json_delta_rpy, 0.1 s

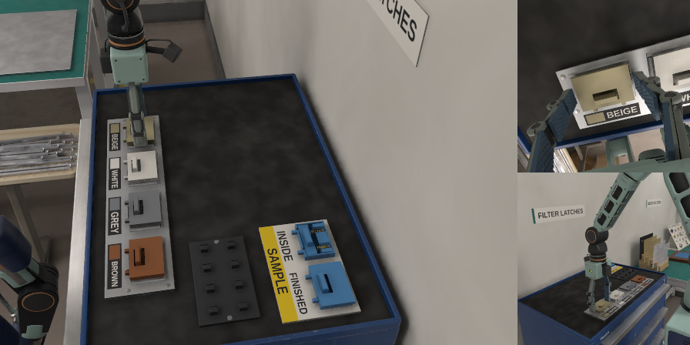R 402 80 36, 0 1 -100, 0 -100 -1, 85. Camera 454 -837 716, 15 73 -67, 98 -18 2

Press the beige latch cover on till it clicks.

{}
